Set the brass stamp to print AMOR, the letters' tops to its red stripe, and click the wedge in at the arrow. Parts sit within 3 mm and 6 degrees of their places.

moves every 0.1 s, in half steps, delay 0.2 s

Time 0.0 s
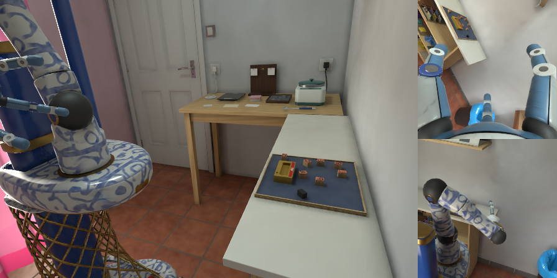C522 R421522364596526506515462409142t500418647i571541647m429541647e373458425

hold
B500502500
B501507500
B501514500
B502522500
B503529500
B504535500
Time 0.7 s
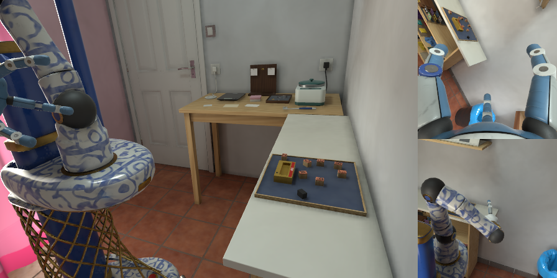C522 R423522368596526506515463409142t500418647i571541647m429541647e375458430

B504541500
B504546500
B504551500
B505554500
B505556500
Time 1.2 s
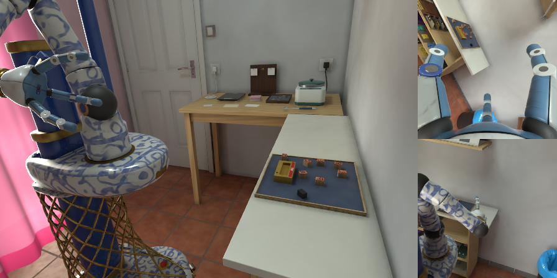C522 R436522390596526506516462409142t500418647i571541647m429541647e386458449

B506558500
B506558500
B506559500
B505557500
B505554500
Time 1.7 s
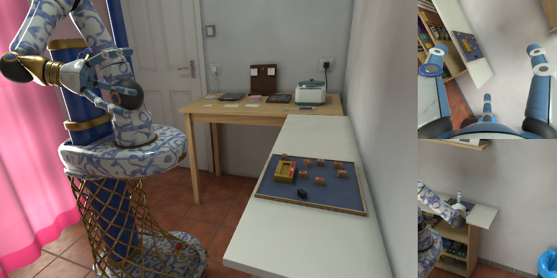C522 R450522413596526506515462409142t500418647i571541647m429541647e402458475

B504550500
B504546500
B504542500
B504536500
B503530500
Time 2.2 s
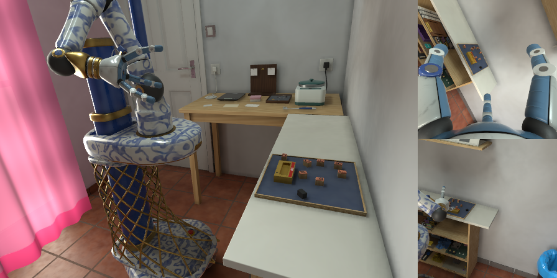C522 R463522436596526506515462409142t500418647i571541647m429541647e415458497

B502522500
B501515500
B500508500
hold
hold
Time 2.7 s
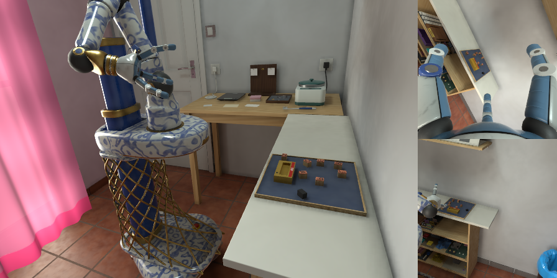C522 R468522445596526506515462409142t500418647i571541647m429541647e420458506

hold
hold
R504502498502500502500t500501500i499500500m501500500
R510506497505502506500t500505500i496498500m504498500
R527514492515506517500
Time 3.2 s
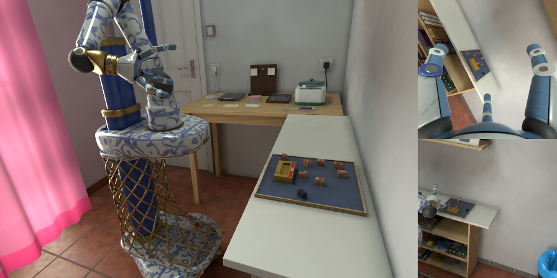C522 R468522445596527506516463408142t500418647i571541647m429541647e420458506

R545524488524510528500t500506500i495497500m505497500
R564536481533516539500t500510500i492495500m508495500
R574544478538522545500t500504501i493496502m507496502
R580546477538528549500t500498500i500500499m500500499
R584548477536530549500t500500499i498499499m502499499
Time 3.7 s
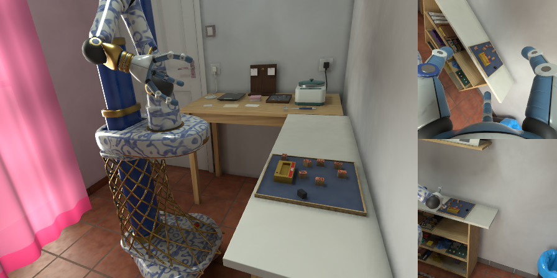C522 R480530441586551505512489401125t500430647i561535647m439535647e430455506

R584548477534534547500t500508499i493496499m507496499
R584548475532538545500t500511500i491495500m509495500
R586548477529542543500t500511500i490494500m510494500
R586550477525544540500t500508500i490494500m510494500
R584550477523544536500i490494500m510494500
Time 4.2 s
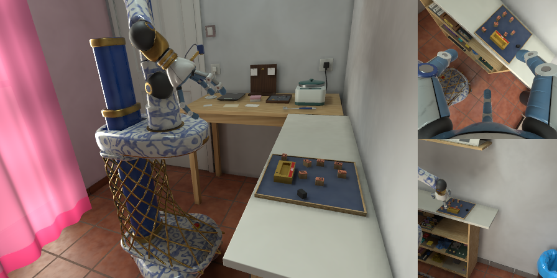C522 R501544434559581504479519404107t500438647i553531647m447531647e443453499

R584550477521546532500t500505500i491495500m509495500
R586550477520548530500t500506500i496498500m504498500
R586552477516548527500t500508500i495497500m505497500
R586552477514550525500t500509500i496497500m504497500
R584552477512550523500t500509500i494496500m506496500
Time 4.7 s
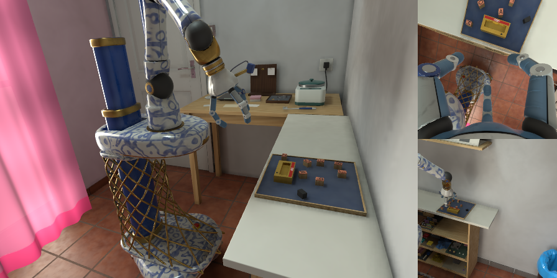C522 R524559427531595502434523429081t500449647i541524647m459524647e464456485

R582552477510550519500t500512500i491495500m509495500
R584552475509550517500t500512500i489494500m511494500
R582552475507550515500t500512500i490495500m510495500
R582552475505550512500t500507498i491495497m509495497
R580552477505550510500t500516495i480489492m520489492
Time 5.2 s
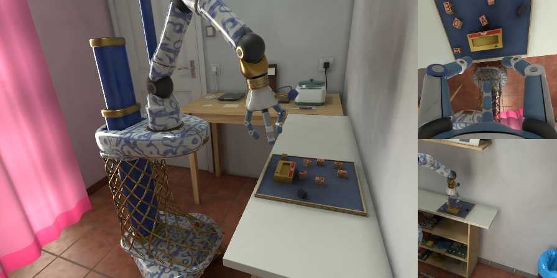C522 R543571421516599501408515463053t500465647i530517647m470517647e490468476

R578550476503548508500t500504500i497498500m503498500
R570544480501542508500i500500503m500500503
R555534485501534506500t500497503i506503504m494503504
R537522491500522502500t500508498i489494496m511494496
R517510493500512500500t500501500i501500500m499500500
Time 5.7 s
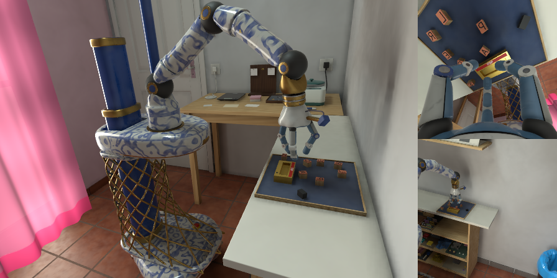C522 R561583416507600500400507502037t500472646i522513647m478513647e510486472

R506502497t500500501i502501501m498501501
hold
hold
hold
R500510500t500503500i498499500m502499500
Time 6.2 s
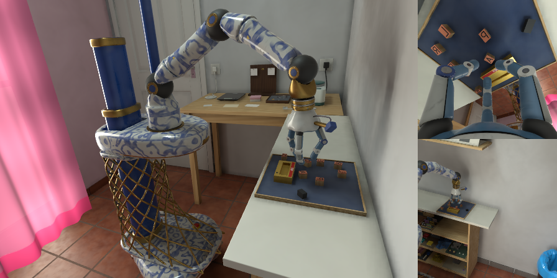C522 R563585415507600500400507507036t500474647i522513647m478513647e512488472

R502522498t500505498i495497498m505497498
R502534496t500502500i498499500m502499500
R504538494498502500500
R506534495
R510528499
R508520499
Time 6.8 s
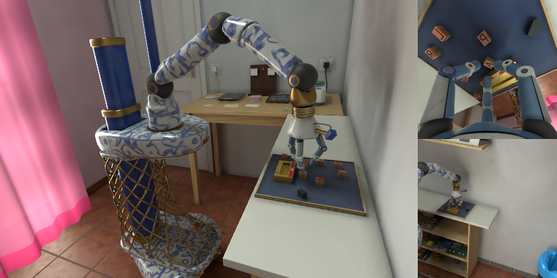C522 R564592414507600499401507508031t500476647i520511647m480512647e514493470

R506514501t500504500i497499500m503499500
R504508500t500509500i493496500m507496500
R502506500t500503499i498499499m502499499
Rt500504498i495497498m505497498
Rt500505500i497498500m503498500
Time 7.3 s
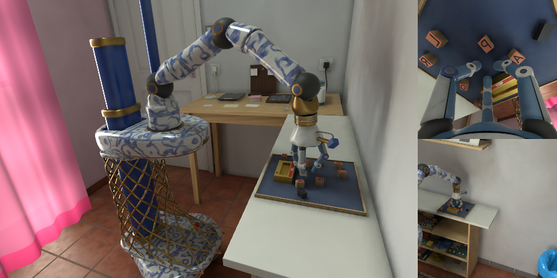C522 R566596414507600499401507508022t500482647i516510647m484510647e515495469

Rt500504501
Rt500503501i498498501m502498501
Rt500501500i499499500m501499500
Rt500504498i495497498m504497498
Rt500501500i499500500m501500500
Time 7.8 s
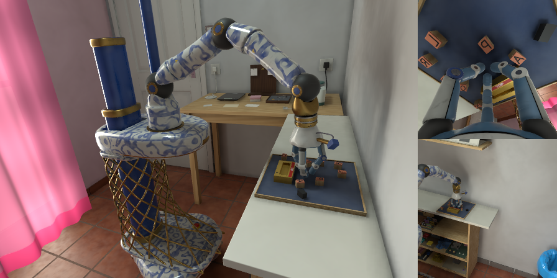C522 R566596414507600499401507508013t500487647i513507647m487507647e515495469

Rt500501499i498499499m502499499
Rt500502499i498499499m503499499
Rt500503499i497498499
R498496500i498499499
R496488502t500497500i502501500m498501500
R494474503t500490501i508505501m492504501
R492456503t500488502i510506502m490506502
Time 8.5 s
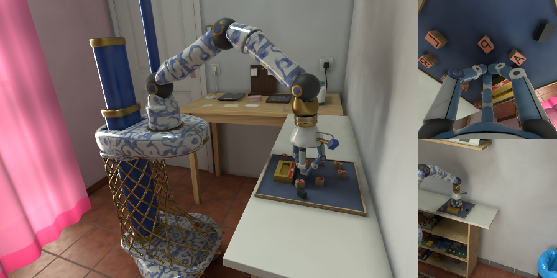C522 R565596414507600499401507508003t500491645i508505645m491505645e515495470

R490448503t500491501
R490456503500498500500
R494470503m498501500
R498486502
R500496500
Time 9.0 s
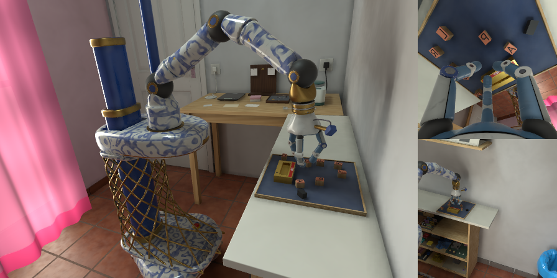C522 R563586415507600499401507507027t500478647i518511647m482511647e512488472

hold
hold
R497504492
R492510481502502500500
R481520460502504500500
R475528444500504500500
